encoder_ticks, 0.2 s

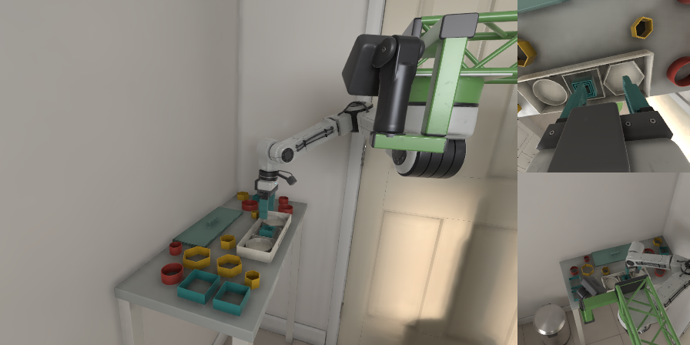R joints 75 101 -108 126 89 -69 51, 737 -176 72, 0 0 -100, -3 -100 0, 67. Torso joints 352. Camera 509 640 434, 30 -92 -25, -95 -32 4
2901,3200,822,3484,3058,1264,2631,67,352

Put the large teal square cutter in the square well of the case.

2910,3195,821,3389,3090,1262,2539,67,353
